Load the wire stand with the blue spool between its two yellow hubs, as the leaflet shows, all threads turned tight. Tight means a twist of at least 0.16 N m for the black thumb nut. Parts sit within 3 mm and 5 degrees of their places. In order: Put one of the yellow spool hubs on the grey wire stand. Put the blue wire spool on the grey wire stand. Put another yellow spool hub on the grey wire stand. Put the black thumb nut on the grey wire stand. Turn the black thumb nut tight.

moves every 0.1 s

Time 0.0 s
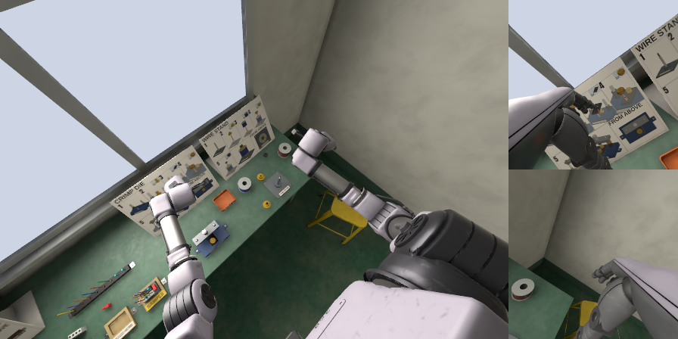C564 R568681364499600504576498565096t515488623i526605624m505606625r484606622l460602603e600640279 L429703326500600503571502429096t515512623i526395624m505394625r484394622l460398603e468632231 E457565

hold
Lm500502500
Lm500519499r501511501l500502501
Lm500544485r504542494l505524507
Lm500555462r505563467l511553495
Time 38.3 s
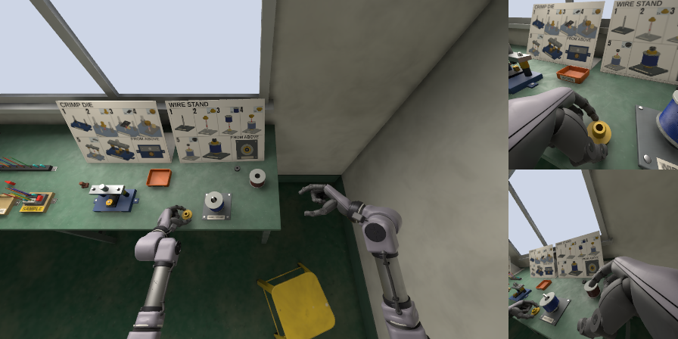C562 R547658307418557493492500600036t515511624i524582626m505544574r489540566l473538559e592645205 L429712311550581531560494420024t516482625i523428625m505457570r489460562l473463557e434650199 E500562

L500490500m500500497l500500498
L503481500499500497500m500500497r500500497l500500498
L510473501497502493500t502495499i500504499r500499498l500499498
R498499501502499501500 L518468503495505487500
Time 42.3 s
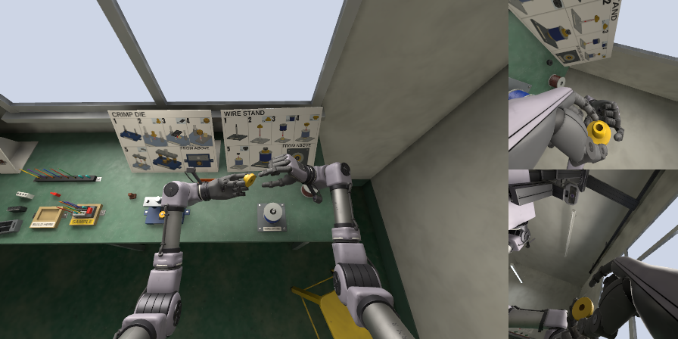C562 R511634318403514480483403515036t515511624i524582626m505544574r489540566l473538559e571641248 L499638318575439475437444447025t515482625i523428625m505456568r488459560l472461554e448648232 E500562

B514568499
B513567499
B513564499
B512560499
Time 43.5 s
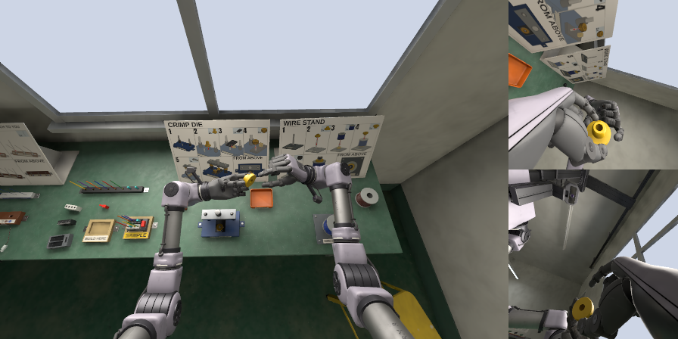C562 R511634318403514480483403515036t515511624i524582626m505544574r489540566l473538559e567641248 L499638318575438475436444447025t515482625i523428625m505456568r488459560l472461554e445648233 E500562

hold
hold
hold
hold
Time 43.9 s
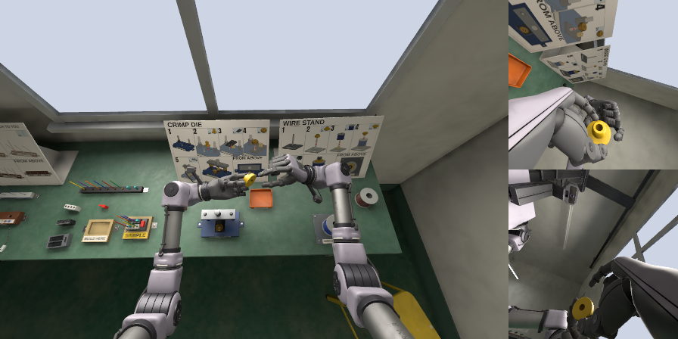C562 R511634318403514480482403515036t515511624i524582626m505544574r489540566l473538559e567641249 L499638318575438475436444447025t515482625i523428625m505456568r488459560l472461554e445648233 E500562

R493501500
R487503500
R484503500
R485503501t500503500i500499500
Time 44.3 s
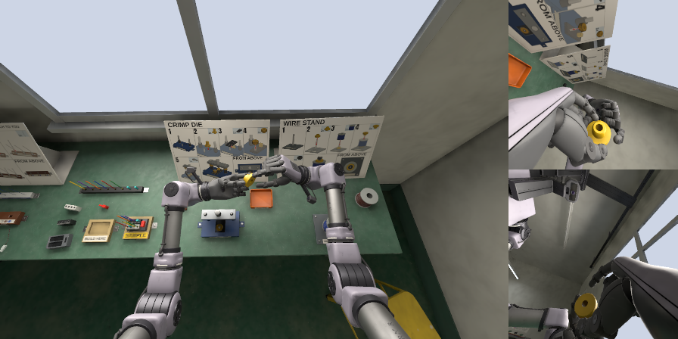C562 R506635318403514480483403515036t515511624i524582626m505544574r489540566l473538559e564641249 L499638318575438475436444447025t515482625i523428625m505456568r488459560l472461554e445648233 E500562

R487502501501500500500t500502500
R490501500t501506500i500495500m500500499r500500499l500500499
R494501500t500501500i500499500m500500499r500499500l500500501
R498501500t500503500i500496500m500499500r500499500l500500501
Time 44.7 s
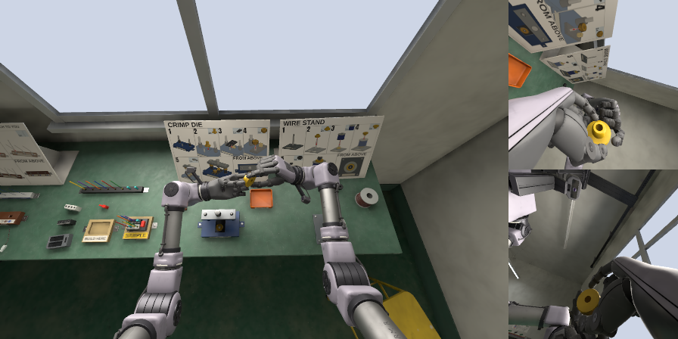C562 R502636318403514480483402514031t515515624i523579626m505544574r489540566l473537560e560641249 L499638318575438475436444447025t515482625i523428625m505456568r488459560l472461554e445648233 E500562

R499500500t500503500i500495500m500500501r500500501l500500501
Rr500501500
Rt500504500i500494500
Rt500504500i500497500
Rt500504500i500499500
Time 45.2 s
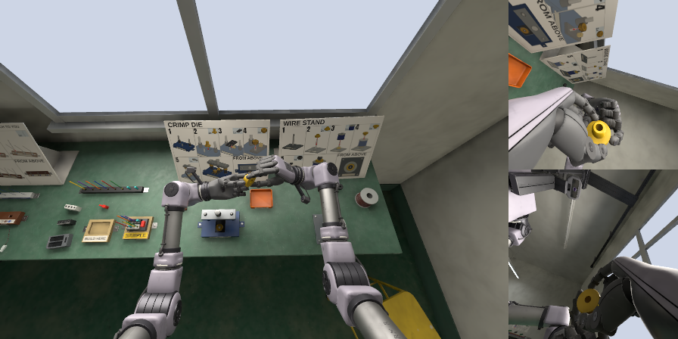C562 R502636318403514480483402514025t515519624i523574626m505544575r489540566l473538560e560641249 L499638318575438475436444447025t515482625i523428625m505456568r488459560l472461554e445648233 E500562

Rt500502500i500495499m500500499l500500499
Rt500506499i499491498m500500498r500500498l500500498 Lt501496500i500503500
Rt501510498i499486497m500500497r500500497l500500497 Lt500499500i500501500
Rt501511498m500500497 L499501500t500501500i500500499
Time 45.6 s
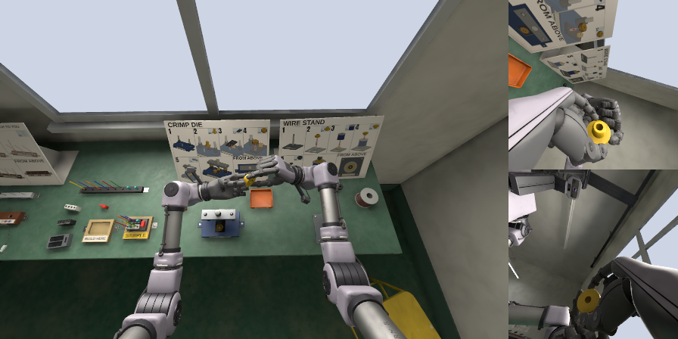C562 R502636318403514480483402514023t515520624i523572626m505544573r489540564l473538558e560641249 L499638318575438475436444447025t515481625i523427626m505456568r488459560l472461554e445648233 E500562

Rt502512498i499487497m500500497r500500497l500500497 L498501501i500500499
R501500500m500500497r500500497 L497501501t500502500i500499500
R507499498m500500497l500500498 L494503503
R514499496498500499500m500500497r500500497l500500498 L489506505501500501500t500504500i500497501
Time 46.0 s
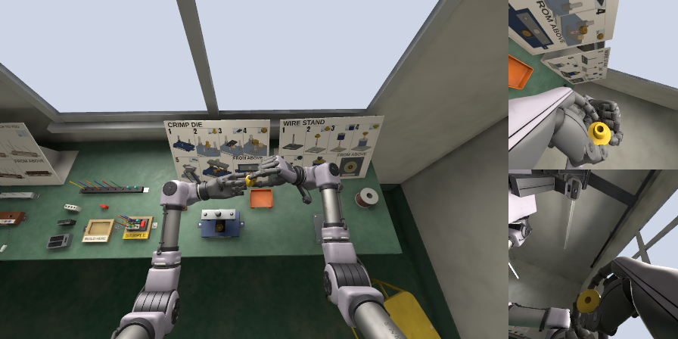C562 R504636318403514480483403514023t515519624i523571625m505544569r489540561l473538555e561641249 L497639319575439475436444447028t515483625i523425626m505456568r488459560l472461554e443648234 E500562

R517502494493501496500 L482510505506499505500t500506500i501494500m500500502r500500502l500501502
R516507494487502492500m500500497r500501497l500501498 L475511502511498510500i501494500m500501504r500501504l500501504
R512512494481503488500 L473511497516497516500m500501505r500501504
R509514495477503485500m500500497r500501498l500501498 L475509493520496519500m500500504r500501503l500501503
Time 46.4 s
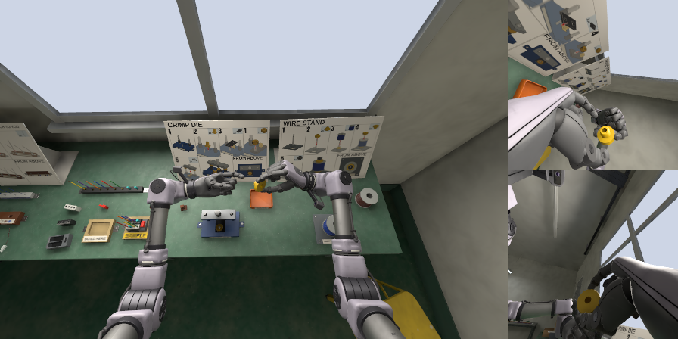C562 R510640315405524479470412536023t515519624i523571625m505544565r488541557l473538553e567644241 L487645319585459468448445434036t515489625i524419626m505457572r489460564l473462558e435646235 E500562

R509515495476504485500 L477508491521495520500r500500502
R511516495477505485500 L477507491521495520500
R513518494476506486500m500501498r500501499l500501499 L477507490522496520500m500500501l500500501
R515518495476507486500 L478507490522496520500r500500501
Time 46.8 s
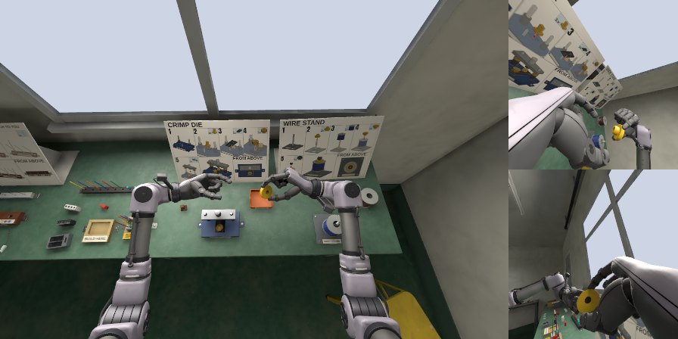C562 R516648313410536475457439566024t515519624i523571625m505544563r488542556l472539551e571648231 L477649315594498467469457415036t515489625i524419626m505456574r489460565l473462559e426647228 E500562

R517519494477509486500 L478507489521496520500
R519519494478510487500 L479508489521496519500
R521520493478512488500 L479508489521496519500
R524521493478514488500 L480508489521496519500
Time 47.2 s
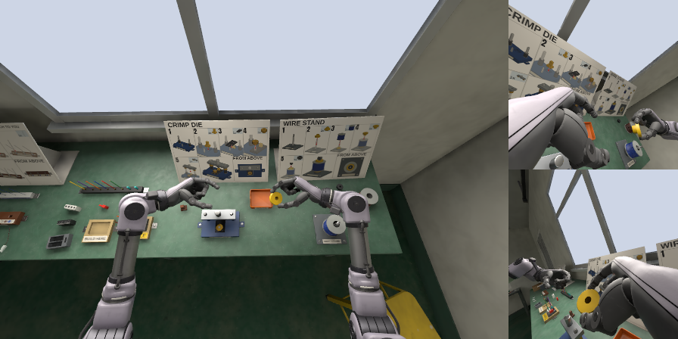C562 R525656310414544476461473588024t515519624i523571625m505545562r488543556l472540551e575649222 L467654311591535478484480403036t515489625i524419626m505456574r489460566l473462559e419646217 E500562

R526522492479515488500 L482507489519496518500
R528521492480516488500 L485506491516497515500
R532521491481519489500 L489505494512498511500
R534521491483520489500 L493504496507499507500
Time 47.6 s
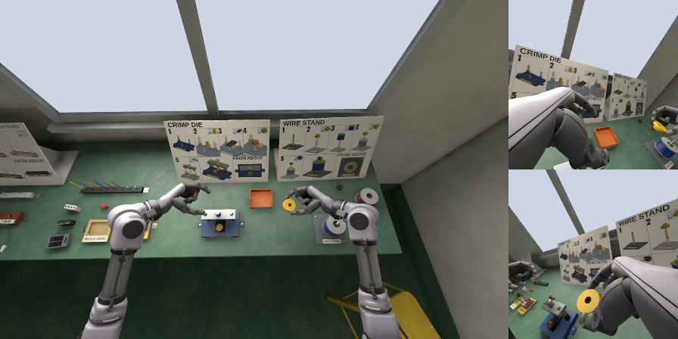C562 R538666307416552484484506599024t515519624i523571625m505545562r488543556l472540551e580649211 L461657308582556491490499400036t515489625i524419626m505456574r489460566l473462559e415645207 E500562

R537521490484521490500 L497502497503499503500
R539519491486523491500
R542518490489525490500
R544517489491526491500
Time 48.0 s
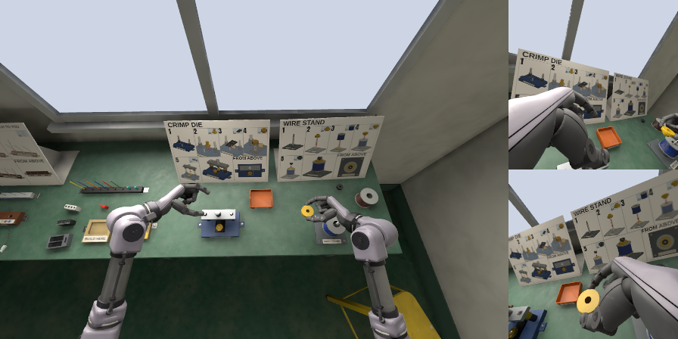C562 R555674304422562501521524595024t515520624i523571625m505545562r488543556l472540551e585647199 L461658307582557493491500400036t515489625i524419626m505456574r489460566l473462559e414645206 E500562

R544514488495526492500
R545512488498528493500
R544509487503528495500
R540507487507526496500
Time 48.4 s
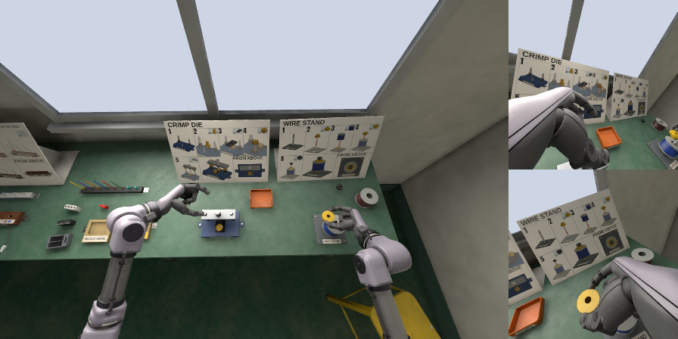C562 R575678300433568531558521578024t515519624i523571625m505545562r488543556l472540551e590643184 L461658307582557493491500400036t515489625i524419626m505456574r489460566l473462559e414645206 E500562

R531504487509523498500
R521502489511518500500
R513502492510512500500
R508502494507508500500
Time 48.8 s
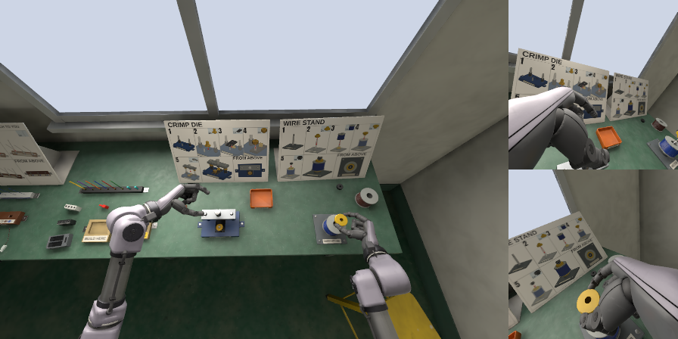C562 R584679296444562554575511565024t515519624i523571625m505545562r488543556l472540551e588640173 L461658307582557492491500400036t515489625i524419626m505456574r489460566l473462559e414645206 E500562

R504501497
R501501499
hold
hold
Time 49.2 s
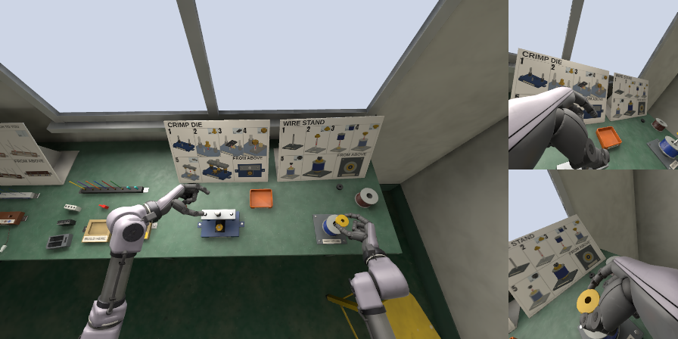C562 R585679296445561557576510564024t515519624i523571625m505545562r488543556l472540551e587639171 L461658307582557493491500400036t515489625i524419626m505456574r489460566l473462559e414645206 E500562

R500506501499500502500
R501512501498500503500
R501516501
R500517500500500501500
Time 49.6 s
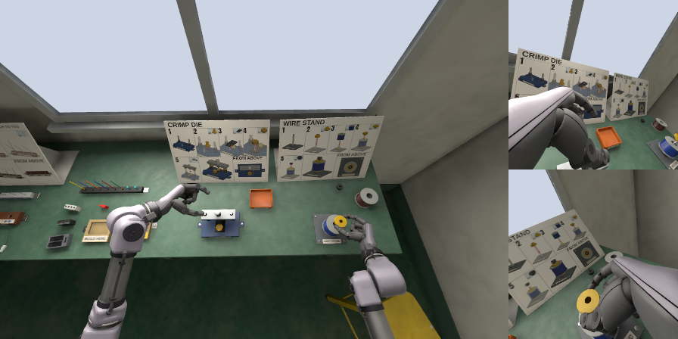C562 R585684296443561555576513563024t515519624i523571625m505545562r488543556l472540551e586640173 L461658307582557493491500400036t515489625i524419626m505456574r489460566l473462559e414645206 E500562

R500517499
R500514500
R500512500
R500511500t502510498i499491498
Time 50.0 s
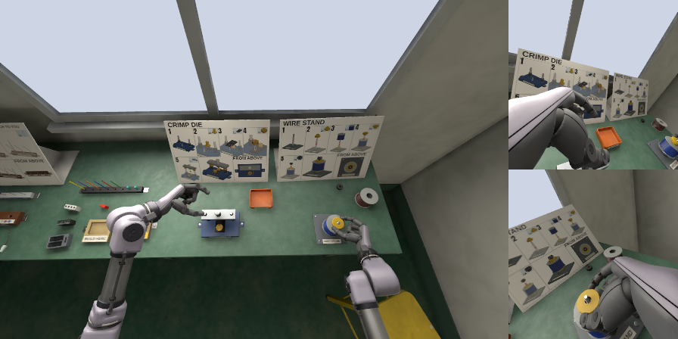C562 R585690296443560556576513564024t515519624i523571625m505545562r488543556l472540551e583642174 L461658307582557493491500400036t515489625i524419626m505456574r489460566l473462559e414645206 E500562

R500508500t501503500i500497500
R500503500t500499500i500501500
R500501500
Ri500501500
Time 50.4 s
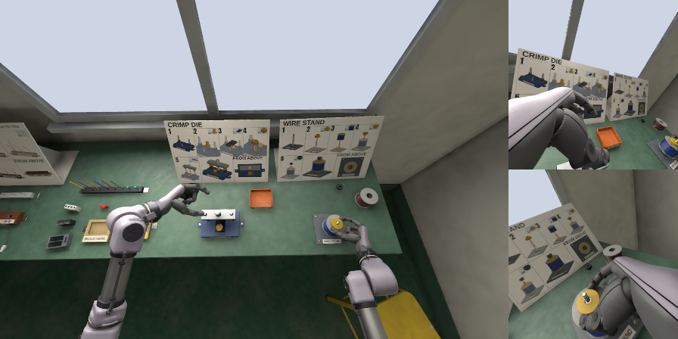C562 R585691296443560556576513564026t515517625i523572625m505545562r488543556l472540551e583642174 L461658307582557493491500400036t515489625i524419626m505456574r489460566l473462559e414645206 E500562

Rt500499500i500501500
Rt500497500i500504500
Rt500493500i501509500m500499503r500499503l500499502
Rt500493500i501511500m500499506r500498506l500499504
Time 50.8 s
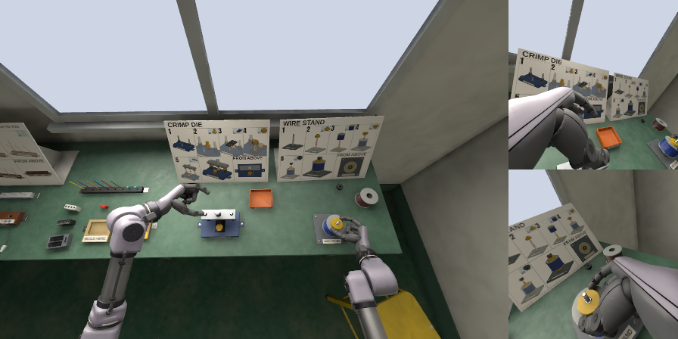C562 R585691296443560556576513564032t515513625i523576625m505544564r488542557l473539552e583642174 L461658307582557493491500400036t515489625i524419626m505456574r489460566l473462559e414645206 E500562

Rt500497500i501510500r500497507l501498505
Ri501507500m500500506r500499506l500499505
R503497497i500502500m500500506r500500504l500499504
R508492494t501502500m500500506r500500503l500500503
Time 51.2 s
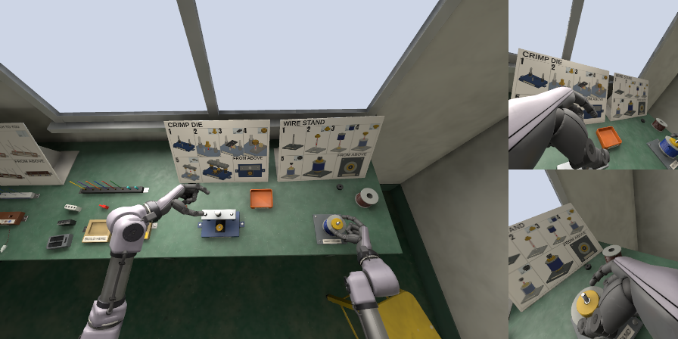C562 R585690295443560556576513563038t515511625i524584625m505543572r489540565l473537558e583642174 L461658307582557493491500400036t515489625i524419626m505456574r489460566l473462559e414645206 E500562

R516489495498500498500t500505500i499495500l500500502
R523488502495499495500t500504500i499491500
R527492517492498491500t500503500i499490500
R528498533490497487500t500502500i499495500
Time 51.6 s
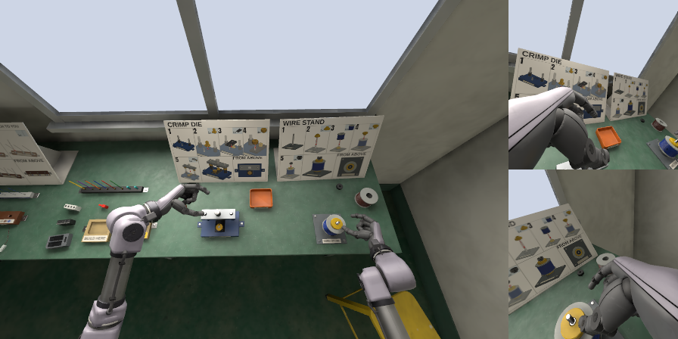C562 R596687299448570549576511564029t515516625i523575625m505544574r489540566l473538559e594638176 L461658307582557493491500400036t515489625i524419626m505456574r489460566l473462559e414645206 E500562

R526502544487496484500t500502500i499496500
R522503546486496483500t500503500i500498500
R517504548486496481500t500504500
R510505550485496480500t501504499i500496499m500500499
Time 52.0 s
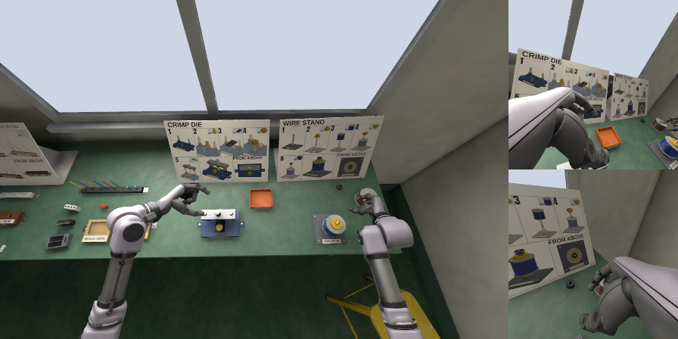C562 R606690318467589530574505567024t515519625i523572625m505544574r489540566l473538559e593645201 L461658307582557493491500400036t515489625i524419626m505456574r489460566l473462559e414645206 E500562

R502505553484496480500t500501500i500500501m500500499
R496504552484497481500t500501500i500501500m500500499
R491504547486497482500m500500501
R487504539488497485500m500500501
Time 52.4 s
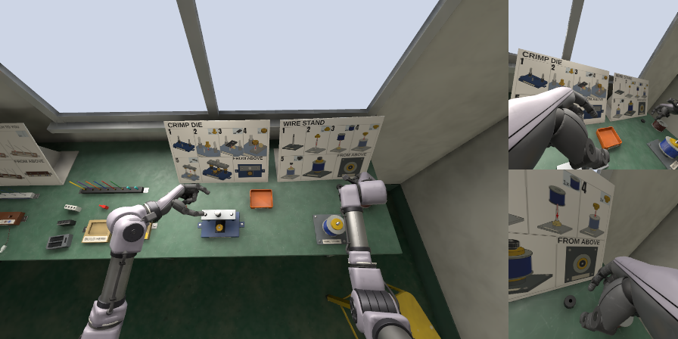C562 R605692338490599508571502570023t515520624i523572625m505544574r489540566l473538559e576646234 L461658307582557493491500400036t515489625i524419626m505456574r489460566l473462559e414645205 E500562

R488504527491497489500
R491502519494498492500 L500500500
R496502509497499495500
R498501503
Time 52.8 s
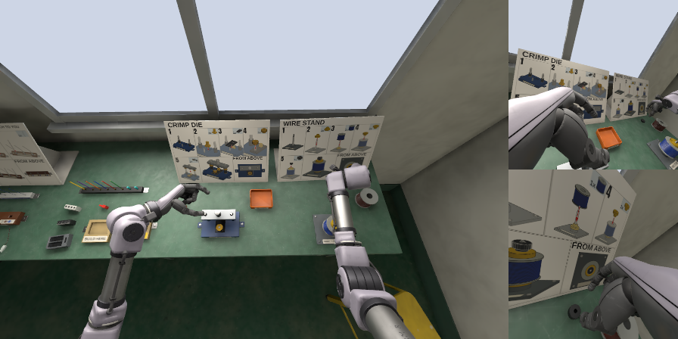C562 R603693344500600500570501572023t515521624i523573625m505544575r489540566l473538559e569641247 L461658307582557493491500400036t515489625i524419626m505456574r489460566l473462559e414645206 E500562

hold
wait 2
Rt500497500i500503501m500500502
Rt500489501i501510502m500502517
Rt500480501i502523501m500522540
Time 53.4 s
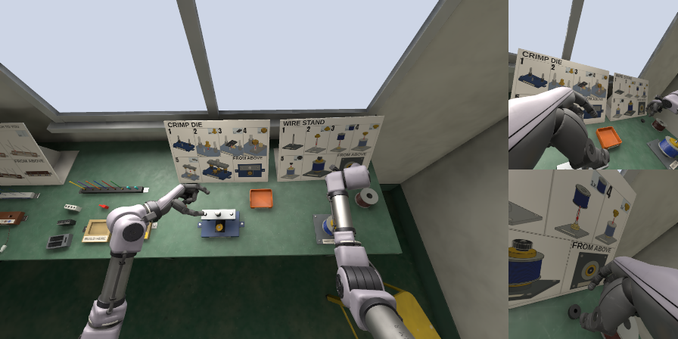C562 R603693345500600500570500572028t515517625i523576626m505543579r489540566l473538559e569641247 L461658307582557493491500400036t515489625i524419626m505456574r489460566l473462559e414645206 E500562

Rt500477500i502525499m500544545
Rt500479498i502522497m500554532
Rt500486498m500539512
Rt500492498m500522502
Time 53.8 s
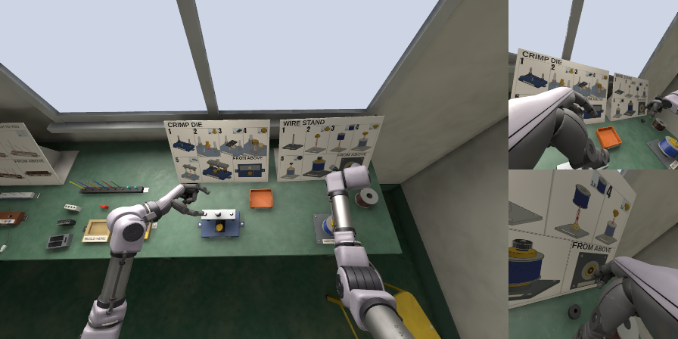C562 R603693345500600500570500572094t515492624i526605625m505596626r489540566l473538559e569641247 L461658307582557493491500400036t515489625i524419626m505456574r489460566l473462559e414645206 E500562

Rm500511499
hold
hold
R500505500t500508501i500497501m500496500
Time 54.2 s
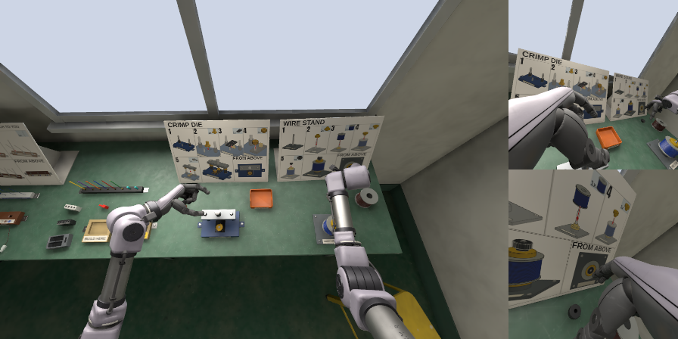C562 R603693345500600500570500572096t515488623i526606624m505606625r489540566l473538559e569641247 L461658307582557493491500400036t515489625i524419626m505456574r489460566l473462559e414645206 E500562

R500510500t500511501i499493501m500492500
R500513500t500513501i499490501m500489500
R500513500t500512500i499490500m500489500
R499513500t500511500i499490500m500489500
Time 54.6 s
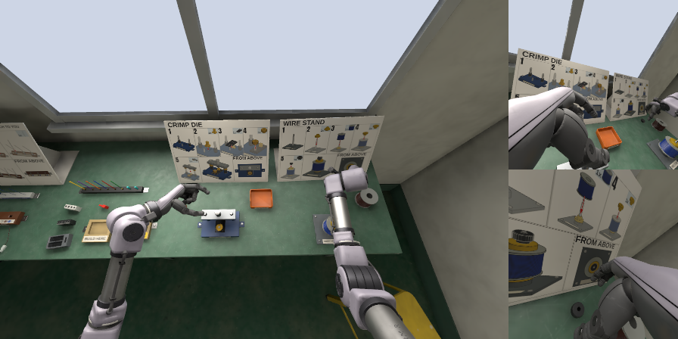C562 R603698345500600500570500572078t515502624i525595626m505595625r489540566l473538559e568641247 L461658307582557493491500400036t515489625i524419626m505456574r489460566l473462559e414645206 E500562

R499513500t500511500i499490500m500489500
R500513500t500511500i499490500m500489500
R500513500t500507500i499489500m500489500
R500513500i499489500m500489500
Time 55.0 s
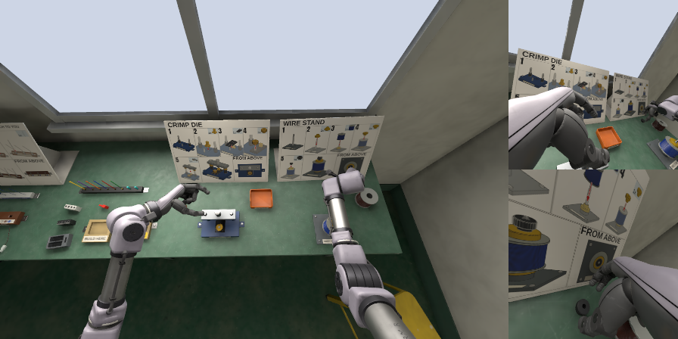C562 R602703345500600500570500572052t515515624i524582626m505581625r489540566l473538559e568641248 L461658307582557493491500400036t515489625i524419626m505456574r489460566l473462559e414645206 E500562

R500513500t500503500i500495500m500495500
R500512500i500496500m500495500
R500511500t500503500i500495500m500496500
R500510500t500503500i499494500m500495500
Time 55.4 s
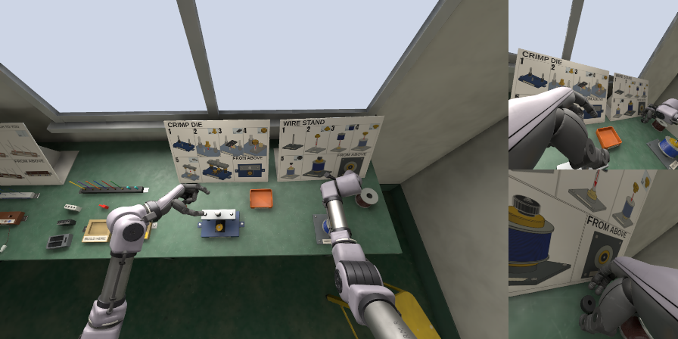C562 R602709345500600500570500572042t515518624i523575626m505574625r489540566l473538559e568640250 L461658307582557493491500400036t515489625i524419626m505456574r489460566l473462559e414645206 E500562

R500509500t500505500i499494500m500495500
R500506500t500508500i499493500m500493500
R500503500t500510500i499494500m500495500
Rt500510500i499494500m500495500
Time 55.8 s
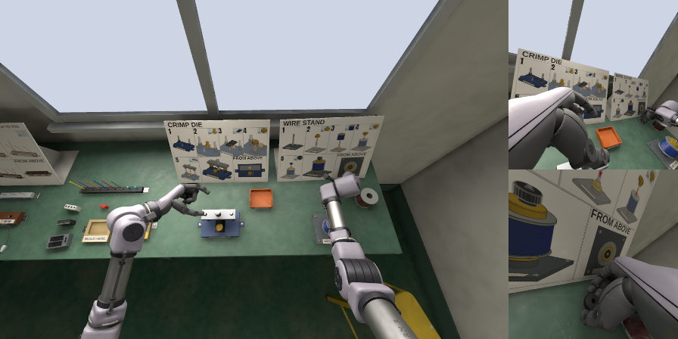C562 R603711345500600500570500572026t515525624i522566626m505566625r489540566l473538559e568639251 L461658307582557493491500400036t515489625i524419626m505456574r489460566l473462559e414645206 E500562

Rt500504500i500495500m500495500
Rt500502499i500497499m500498499
Rt501507498i500495498m500496498r500501498l500500498
Rt501513496i500495498m500495497r500500497
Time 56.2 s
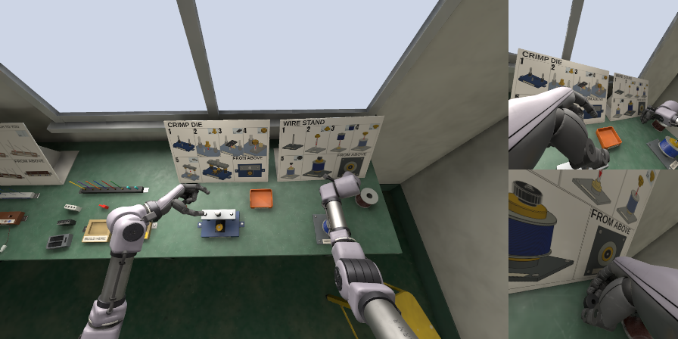C562 R603711345500600500570500572023t515526625i522564625m505565625r489540566l473538559e568639251 L461658307582557493491500400036t515489625i524419626m505456574r489460566l473462559e414645206 E500562

Rl500500497
R500496500t501513496i500494498m500493498r500500497
R500488500t501512497r500500497l500500498
R499481498500496500500l500500498
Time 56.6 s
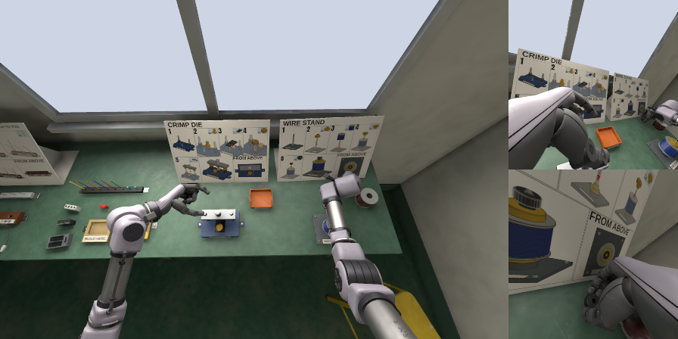C562 R602709345500600500570500572021t515528624i522563625m505565625r489540562l473538556e568640250 L461658307582557493491500400036t515489625i524419626m505456574r489460566l473462559e414645206 E500562

R497476493500490500500r500500497l500500498
R495475488500483500500
R494478483500476500500r500501497l500501498
R493481481500472500500
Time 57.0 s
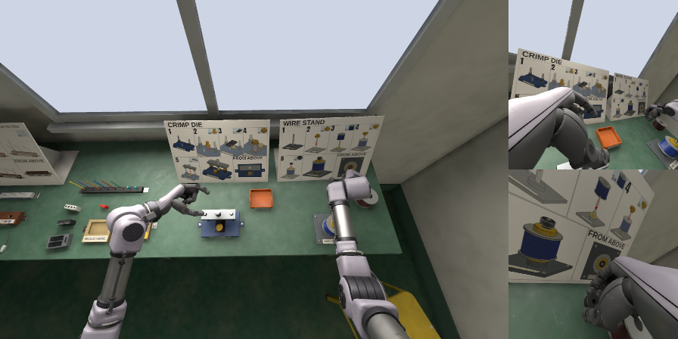C562 R600699340500600500551500586021t515528624i522563625m505565625r489540558l473538554e571645239 L461658307582557492491500400036t515489625i524419626m505456574r489460566l473462559e414645206 E500562

R493482481500470500500
R492483481500469501500r500501499l500501498
R493484481499470501500
R493485481499470501500
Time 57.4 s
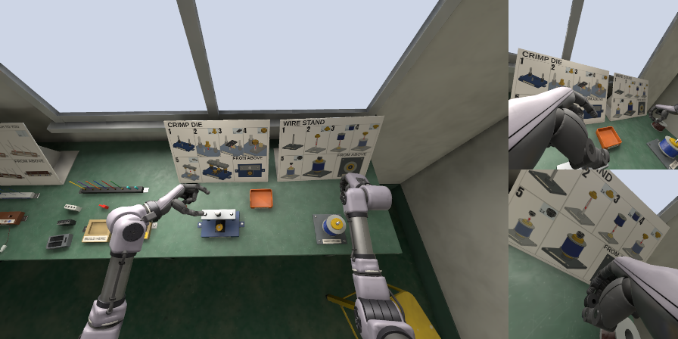C562 R597692332500600500509500600021t515528624i522563625m505565625r488542557l472539552e580647228 L461658307582557492491500400036t515489625i524419626m505456574r489460566l473462559e414645206 E500562

R493485481500470501500i500494499r500501499l500501499
R493487481500471501500
R492488480500470501500
R492489481500470501500
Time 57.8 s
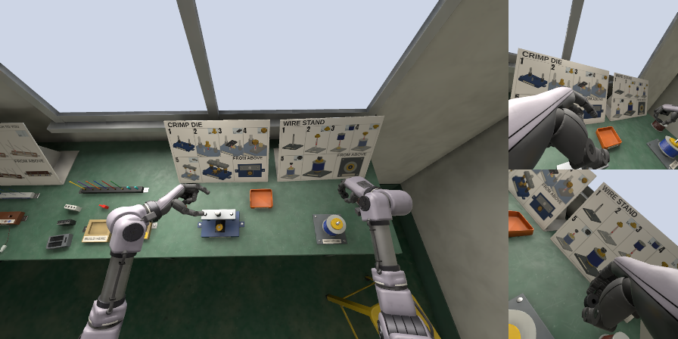C562 R593686323500600501465500594021t515528624i522563625m505565625r488543556l472540551e591644221 L461658307582557492491500400036t515489625i524419626m505456574r489460566l473462559e414645206 E500562

R493490481499470501500
R493491481499470501500
R493493481499471501500
R493494481500471501500
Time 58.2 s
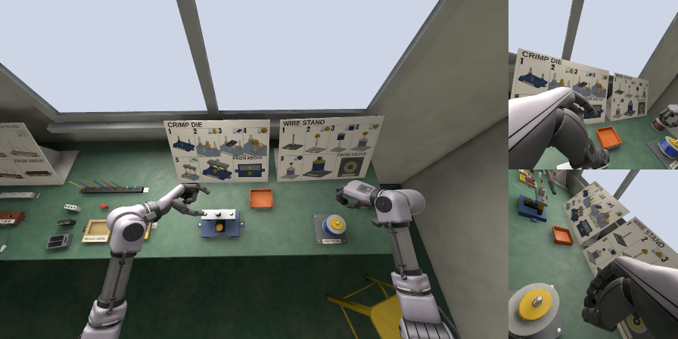C562 R590682315500600500429500570021t515528624i522563625m505565625r488543556l472540551e601640220 L461658307582557493491500400036t515489625i524419626m505456574r489460566l473462559e414645206 E500562

R493494481500470501500
R494495481499471500500
R493497481499470500500
R492498481499470501500
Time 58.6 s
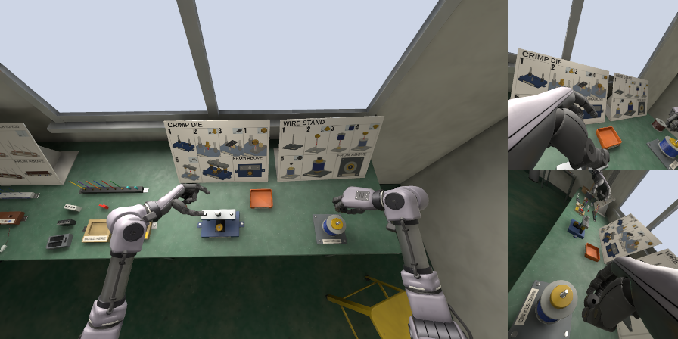C562 R587680306501600501405500532021t515528624i522563625m505565625r488543556l472540551e604638221 L461658307582557493491500400036t515489625i524419626m505456574r489460566l473462559e414645206 E500562

R493499482499471501500
R493499482499472500500
R494500484499476500500
R495501489499482500500
